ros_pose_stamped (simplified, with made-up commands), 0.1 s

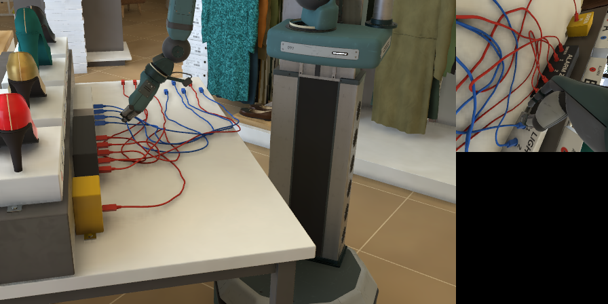R 315 -441 77, -25 -70 -67, 93 2 -37, 11, tips 15 29 124, 15 65 125, 7 43 74. Base. Camera 1583 372 628, -85 -34 -41, -38 93 2
pose: {position: {x: 0.3152, y: -0.4412, z: 0.0767}, orientation: {x: 0.587, y: 0.701, z: -0.380, w: 0.140}}
gripper: {position: 0.0105}
thumb: {thumb_x: 0.0152, thumb_y: 0.0287, thumb_z: 0.1240}
index: {index_x: 0.0153, index_y: 0.0653, index_z: 0.1252}
middle: {middle_x: 0.0066, middle_y: 0.0432, middle_z: 0.0737}
base: {forward: 0.0000, left: 0.0000, turn_left: 0.000}

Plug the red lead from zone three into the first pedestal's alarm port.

pose: {position: {x: 0.2660, y: -0.4689, z: 0.0768}, orientation: {x: 0.638, y: 0.656, z: -0.382, w: 0.127}}
thumb: {thumb_x: 0.0154, thumb_y: 0.0288, thumb_z: 0.1240}
index: {index_x: 0.0152, index_y: 0.0649, index_z: 0.1251}
middle: {middle_x: 0.0061, middle_y: 0.0433, middle_z: 0.0735}
